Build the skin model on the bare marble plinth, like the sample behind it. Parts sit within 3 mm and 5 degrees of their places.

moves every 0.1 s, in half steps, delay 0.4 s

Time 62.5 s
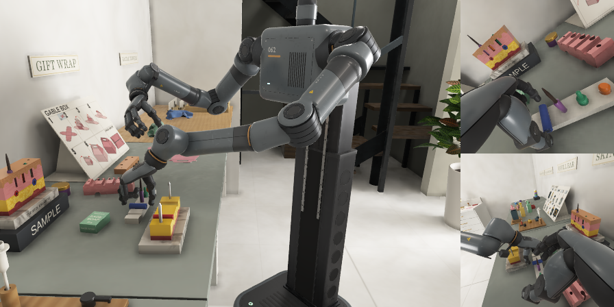C518 R431565517562570464449500414061t517508624i527586625m506585625r484585621e480556608 L428610471499600500599501511041t517493624i527414625m506457575r487460567e538545447

Lt500497500i500505500
hold
Lt500497500i500505500
Lt500497500i500505500
Li500505500
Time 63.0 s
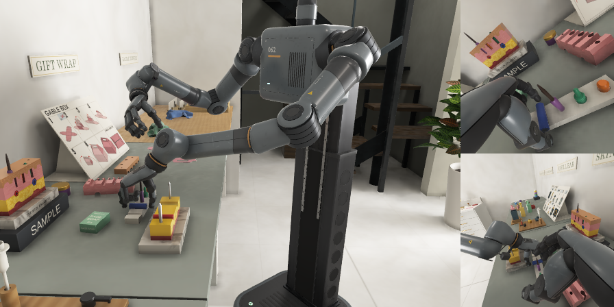C518 R431565517562570464449500414061t517508624i527586625m506585625r484585621e480556608 L428612471498600500599502511041t517493624i527414625m506457575r487460567e538546448

Lt500497500i500505500
Lt500497500i500505500
Lt500496500i500505500
Lt500499500i500502500
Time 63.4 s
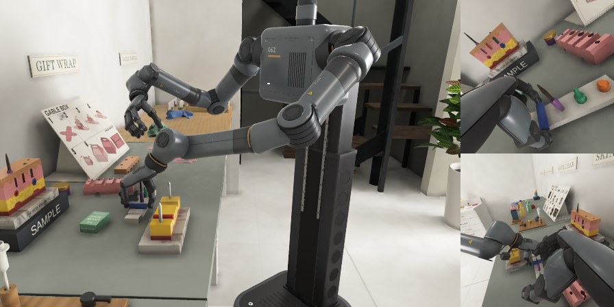C518 R431565517562570464449500414061t517508624i527586625m506585625r484585621e480556608 L428612471498600500599502511033t517489624i526422625m506457575r487460567e538546448

Lt500495500i499505499m500500498r500500498
Lt500491499i499509498m500500497r500500497
Lt501491499m500500497
L502492500t501489499i499509498m500500497r500500497
L502476500m500500497r500500497
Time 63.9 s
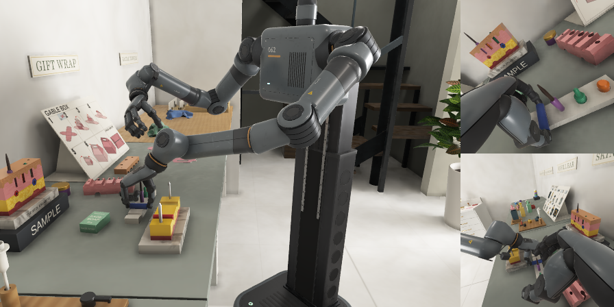C518 R431565517562570464449500414061t517508624i527586625m506585625r484585621e480556608 L428612471498600500599502511031t517488624i526425625m506457575r487460567e538546448

L502460500m500500497r500500497
L502448500m500500497r500500497
L508434496
L516418488t502490499m500500497r500499497e512474460
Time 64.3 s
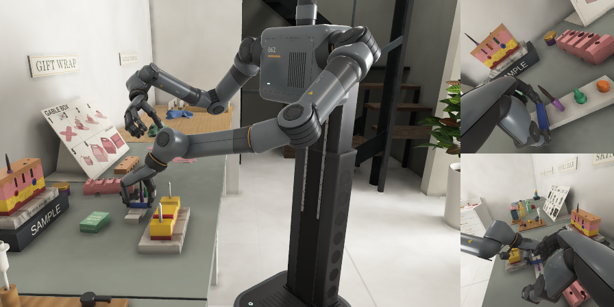C518 R430565517562570464449500414061t517508624i527586625m506585625r484585621e480556608 L428610471498600500599502511029t516487623i526426625m506457570r487460563e539546447

L530414480500498500500e524472450
L546420470m500500497r500499498
L560432458500498500500
L572452450500498498500
